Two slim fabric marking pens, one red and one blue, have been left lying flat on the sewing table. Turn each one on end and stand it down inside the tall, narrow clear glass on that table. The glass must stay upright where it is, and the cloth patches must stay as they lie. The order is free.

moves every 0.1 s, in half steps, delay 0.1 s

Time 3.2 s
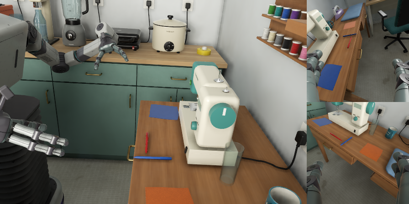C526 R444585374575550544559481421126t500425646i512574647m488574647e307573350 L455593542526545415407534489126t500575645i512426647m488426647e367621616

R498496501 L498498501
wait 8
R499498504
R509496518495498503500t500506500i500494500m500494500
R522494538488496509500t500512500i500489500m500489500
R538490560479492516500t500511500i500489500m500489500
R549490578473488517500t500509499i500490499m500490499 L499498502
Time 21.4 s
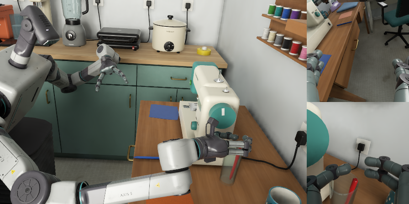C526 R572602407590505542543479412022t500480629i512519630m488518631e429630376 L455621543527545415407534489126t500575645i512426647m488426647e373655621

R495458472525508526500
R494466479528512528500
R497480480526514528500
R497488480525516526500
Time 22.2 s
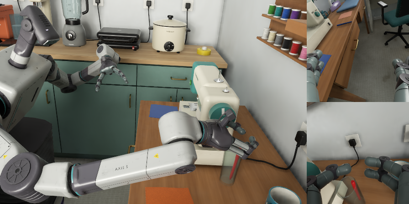C526 R571595397591527532525525407021t500480629i512519630m488518631e430613370 L455621543527545415407534489126t500575645i512426647m488426647e373655621

R493502489523520525500
R491502490523520525500
R490504492523520523500
R488506495523520523500
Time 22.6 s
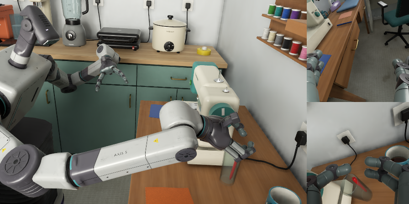C526 R570597395589539524506544410021t500480629i512519630m488518631e430607370 L455621543527545415407534489126t500575645i512426647m488426647e373655621

R486506495523522523500
R485506498523524523500
R484508500523524523500
R482510503523524523500
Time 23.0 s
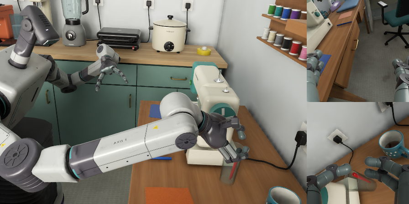C526 R568599394585550518484556419021t500480629i512519630m488518631e430603370 L455621543527545415407534489126t500575645i512426647m488426647e373655621

R480512503520524522500
R479510506520524522500
R475510509520526522500e507482511
R474512511520526520500e506482509
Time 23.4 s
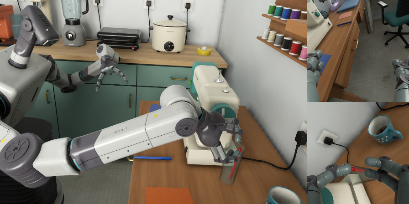C526 R564602394578561512461563433021t500480629i512519630m488518631e431600371 L455621543527545415407534489126t500575645i512426647m488426647e373655621

R470512512520526520500
R468512512520528520500
R467514517518528520500
R466516519518528520500
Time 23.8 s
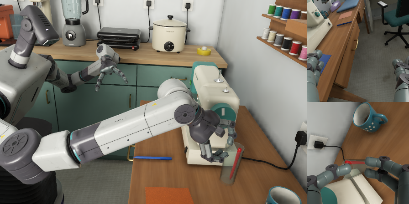C526 R558606397571570506440564452021t500480629i512519630m488518631e430597370 L455621543527545415407534489126t500575645i512426647m488426647e373655621

R462514522517530518500
R460514523517530518500
R459514523517530518500
R457516526515530519500
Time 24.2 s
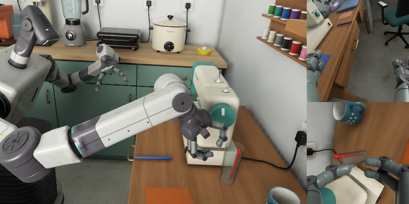C526 R550610401561579501424559474021t500480629i512519630m488518631e430595371 L455621543527545415407534489126t500575645i512426647m488426647e373655621

R455516526515530517500
R454516529515532517500
R453518527515532519500
R452518529515532519500
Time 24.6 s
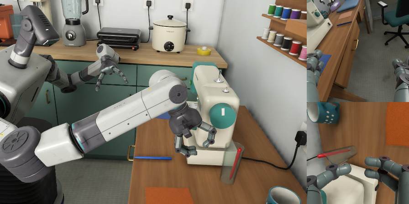C526 R541614406551586497414551499021t500480629i512519630m488518631e430595370 L455621543527545415407534489126t500575645i512426647m488426647e373655621

R452518531513532517500
R450518532513532517500
R448518532513532517500
R450518530513532517500
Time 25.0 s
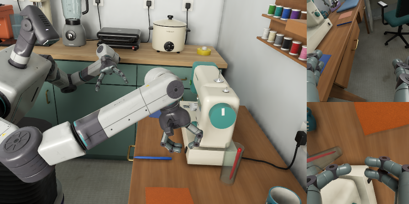C526 R531619413538592495411538524021t500480629i512519630m488518631e431596371 L455621543527545415407534489126t500575645i512426647m488426647e373655621

R450518532513532517500
R450518532513532517500
R448520532513532517500
R446520531511532518500
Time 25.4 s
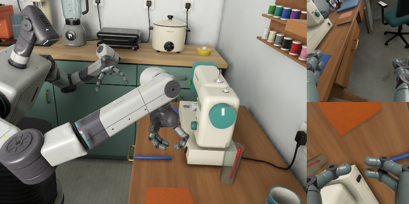C526 R520623419526597496415525547021t500480629i512519630m488518631e431598371 L455621543527545415407534489126t500575645i512426647m488426647e373655621

R448520530511534520500
R450520530511534518500
R450522530511532518500
R447522528513532517500
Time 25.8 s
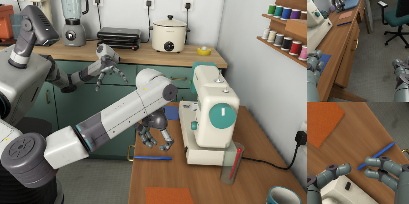C526 R509628426512599499427510568021t500480629i512519630m488518631e431600372 L455621543527545415407534489126t500575645i512426647m488426647e373655621

R449524526511532518500e497504495
R451524525511532518500e494500493
R453522525511532518500e495508495
R456522520510530516500
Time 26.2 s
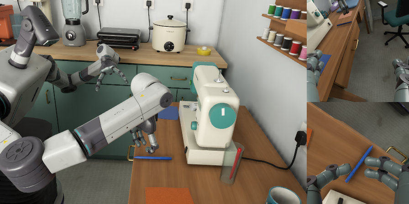C526 R499634431500600505444496583021t500480629i512519630m488518631e430602370 L455621543527545415407534489126t500575645i512426647m488426647e374655621

R466518513507522513500
R480510509506514509500
R491502504503508505500
hold
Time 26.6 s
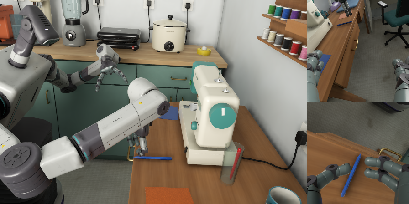C526 R493637434493599511457488590021t500480629i512519630m488518631e429605368 L455621543527545415407534489126t500575645i512426647m488426647e373655621

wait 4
R499498498
hold
hold
hold
R494510502
R493524504
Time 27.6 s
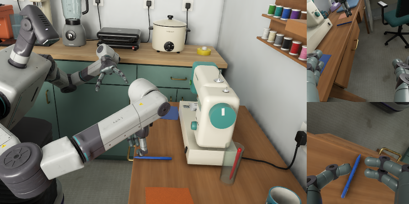C526 R493637434493599511458487590021t500480629i512519630m488518631e429605368 L455621543527545415407534489126t500575645i512426647m488426647e373655621

R491534504
R493534504
R493532504
R495526503
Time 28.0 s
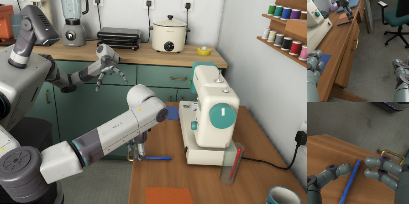C526 R491644435493599510458487590021t500480629i512519630m488518631e428608367 L455621543527545415407534489126t500575645i512426647m488426647e373655621

R496516501
R498508501
R498502501499498498500
hold
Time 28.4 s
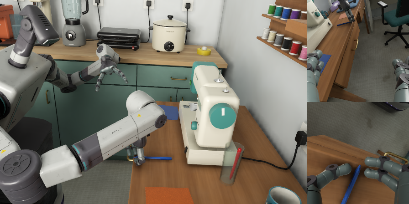C526 R491648435493599510458487590021t500480629i512519630m488518631e427610367 L455621543527545415407534489126t500575645i512426647m488426647e373655621

R498500501500500500500t500506500i500495500m500495499
Rm500495500
Rm500495500
Rt500503501i500495500m500495500
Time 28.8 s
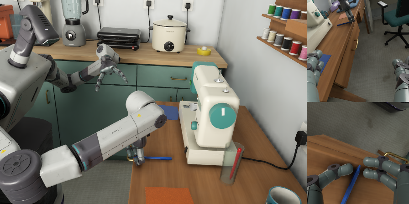C526 R491649435493599510458488590014t500485629i512516630m488515631e427610367 L455621543527545415407534489126t500575645i512426647m488426647e373655621

Ri500495500m500495500
Rt500502501i500495500m500495500
Rt500503500i500495500m500495500
Rt500503500i500495500m500497500
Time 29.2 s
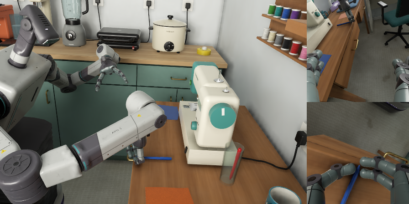C526 R491649436493599510458488590006t500488629i512511630m488510631e427610367 L455621543527545415407534489126t500575645i512426647m488426647e373655621

Rt500498500i500495500m500500499
Rt500500499i500500499m500498499
Rt500502499i500500499m500496498
Rt500505498i500499499m500495498
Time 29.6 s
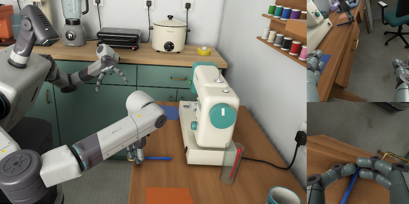C526 R491649436493599510458488590002t500488629i512506630m488509631e427610367 L455621543527545415407534489126t500575645i512426647m488426647e373655621

Ri500498499
Ri500498499m500495498
Rt500504498i500498499
Rm500494497
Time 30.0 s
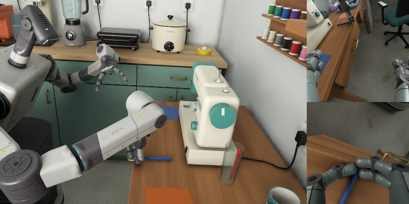C526 R491649436493599510458488590000t500490629i512505629m488508631e427610367 L455621543527545415407534489126t500575645i512426647m488426647e373655621

hold
R498492499
R499480498502504501500
R503462497507510504500
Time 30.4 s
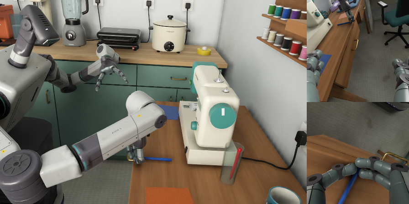C526 R491649436493599510458488590000t500490629i512504629m488508631e427610367 L455621543527545415407534489126t500575645i512426647m488426647e373655621

R506444492512516507500
R513432486515522511500
R520428482520526511500
R524430481522528513500
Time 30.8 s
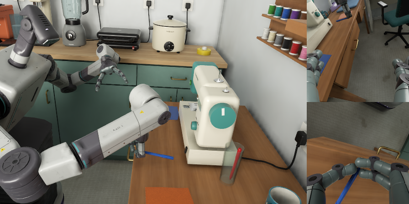C526 R493638434489598519468479593000t500490629i512504628m488508631e428608367 L455621543527545415407534489126t500575645i512426647m488426647e373655621

R527434478524528512500
R529438478524530512500
R531442477524530512500
R531444477526530512500
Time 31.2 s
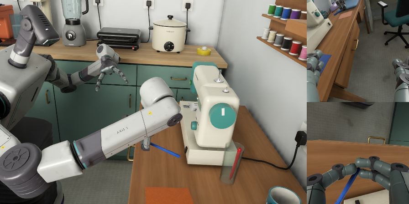C526 R499625431486592537490462592000t500490629i512504628m488508631e429606369 L455621543527545415407534489126t500575645i512426647m488426647e373655621

R533446477526528512500
R533450477524528512500
R534452479524528512500
R534452479526528512500
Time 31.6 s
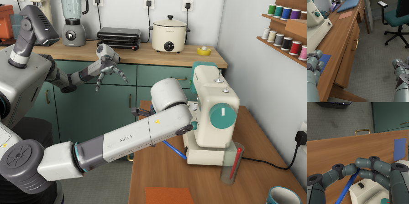C526 R506614426487582555513446583000t500490629i512504628m488508631e431604371 L455621543527545415407534489126t500575645i512426647m488426647e373655621

R534454479525528510500
R534454479525528510500
R536454478525530510500
R534456481525528510500
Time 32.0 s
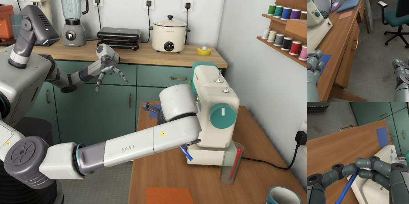C526 R514604422493570571534434567000t500490629i512504628m488508631e433603373 L455621543527545415407534489126t500575645i512426647m488426647e373655621

R536456480525528510500
R537456482525528510500
R537456484527528509500
R537458484527528509500
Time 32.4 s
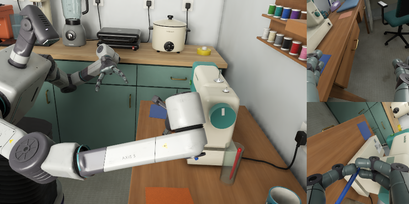C526 R523595419504555583552428546000t500490629i512504628m488508631e434601376 L455621543527545415407534489126t500575645i512426647m488426647e373655621

R539458484527528509500
R537458484527528509500
R540460486527528509500
R540462486527528509500
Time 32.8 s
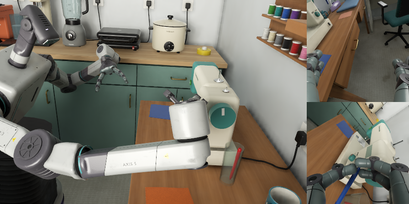C526 R532586416518539590564426520000t500490629i512504628m488508631e436601378 L455621543527545415407534489126t500575645i512426647m488426647e373655621

R541462489529528509500
R541464489529528509500
R543470489529526507500
R543472489529526507500
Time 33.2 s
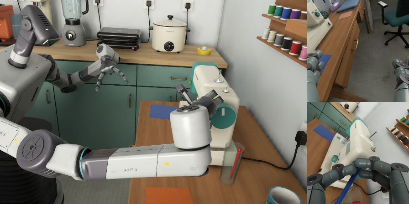C526 R542579413533523592571430492000t500490629i512504628m488508631e437602379 L455621543527545415407534489126t500575645i512426647m488426647e373655621

R543476489529526509500
R543478491531526508500
R546484492531526506500
R546490492533524506500
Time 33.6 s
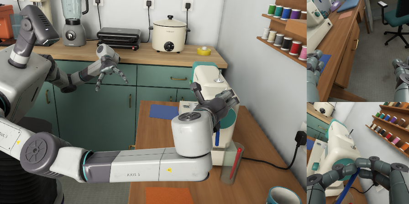C526 R552574411549507587571439465000t500490629i512504628m488508631e438605381 L455621543527545415407534489126t500575645i512426647m488426647e373655621

R546496492533520506500
R536502495526516504500
R524504498519512503500
R512502497511508501500
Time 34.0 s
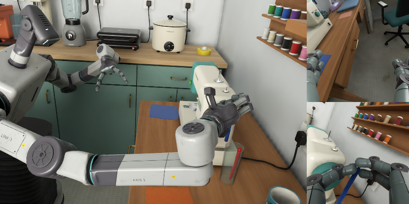C526 R562573409561491579567452443000t500490629i512504628m488508631e439609384 L455621543527545415407534489126t500575645i512426647m488426647e373655621

R502500499504504501500
hold
hold
hold
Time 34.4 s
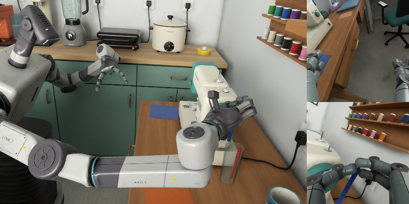C526 R565574409564488576565456438000t500490629i512504628m488508631e439611385 L455621543527545415407534489126t500575645i512426647m488426647e373655621

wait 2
R492494502
hold
R494496502
hold
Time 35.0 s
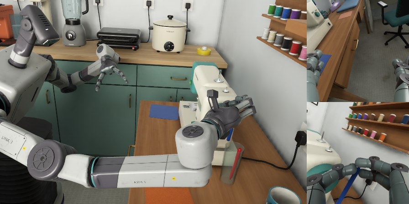C526 R564573409564488576565456438000t500490629i512504628m488508631e439611384 L455621543527545415407534489126t500575645i512426647m488426647e373655621

hold
R499496502499500496500
R501498504498500492500
R506510507497500490500
R508524506497500488500
R505540505
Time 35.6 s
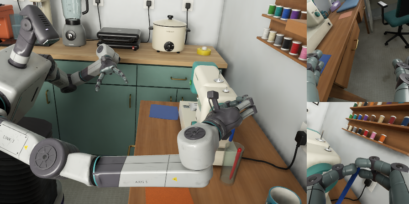C526 R565574410563486576563453439000t500490629i512504628m488508631e440611386 L455621543527545415407534489126t500575645i512426647m488426647e373655621

R501552504
R496556501
R496556501
R497556503
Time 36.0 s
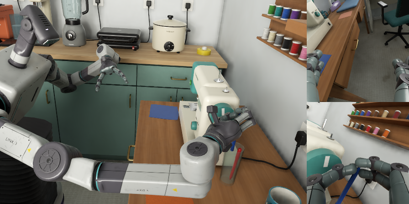C526 R567584410563485576562450439000t500490629i512504628m488508631e440616388 L455621543527545415407534489126t500575645i512426647m488426647e373655621

R498562509498500501500
R501560512
R501554510 L499498502
R497544505
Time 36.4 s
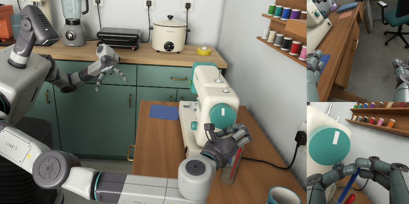C526 R567597410563486576562450440000t500490629i512504628m488508631e439622388 L455621543527546415407534489126t500575645i512426647m488426647e373655621

R494536502
R494522502 L498496499
R496512501t500503498m500495498
Rt500501499m500498499
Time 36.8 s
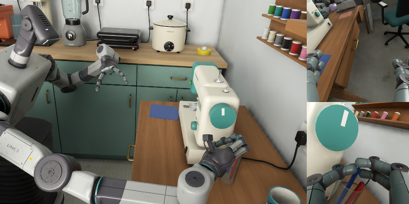C526 R568605411563485576562450439000t500490629i512504628m488508631e439626389 L455621542527545415407534489126t500575645i512426647m488426647e373655621

Rt500499500i500501500m500501500
R494496502t500499500i500502500
Rt500498500i500503500m500502500
Rt500497500i500503500m500503500
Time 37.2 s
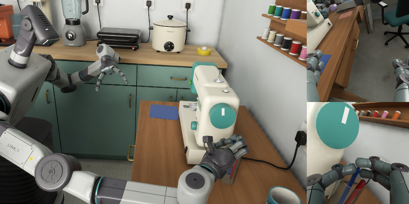C526 R568606411563485576562450439001t500489629i512504628m488510631e439626390 L455621543527545415407534489126t500575645i512426647m488426647e373655621

Rt500494500i500509501m500506500
Rt500492500i500512501m500508499
Rt500494500i500510501
Ri500506501m500504500
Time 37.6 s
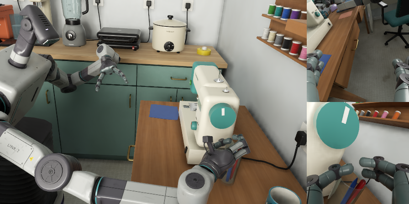C526 R568606411563485576562450439014t500483629i512513629m488515631e439626390 L455621543527545415407534489126t500575645i512426647m488426647e373655621

Ri500503501
hold
hold
hold
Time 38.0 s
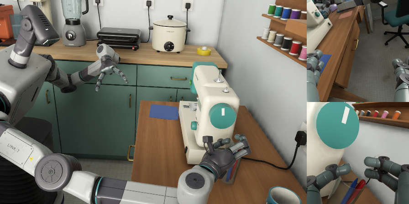C526 R568606411563485576562450439022t500480629i512518630m488518631e439626390 L455621543527545415407534489126t500575645i512426647m488426647e373655621

hold
hold
hold
R491476496t500497500i500503500m500503500
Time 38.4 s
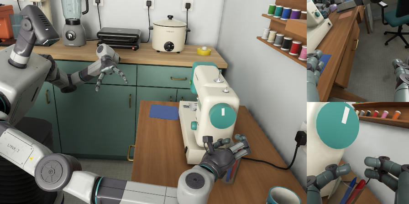C526 R568606411563485576562450439022t500480629i512519630m488518631e439626390 L455621543527545415407534489126t500575645i512426647m488426647e373655621

R485454489498500499500t500492500i500509500m500509500
R470436471489500499500t500488500i500513500m500513500
R453432454484500500500i500510500m500510500
R440444437478500502500
